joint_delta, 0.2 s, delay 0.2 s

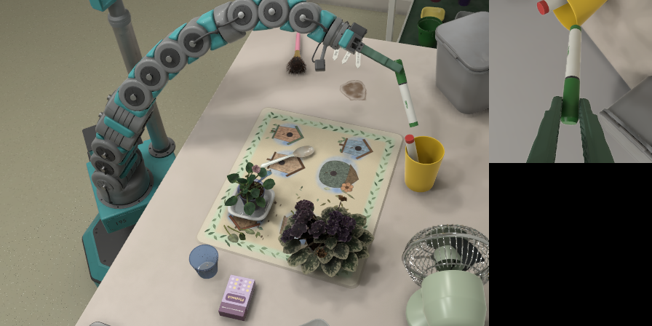R joints -48 10 -13 8 -15 17 -9, 438 689 977, 72 60 -34, -63 37 -69, 20. Torso joints 205. Camera 1307 101 1894, -63 15 -76, 35 93 -11

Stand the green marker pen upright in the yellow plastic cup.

R573496494511498463822494
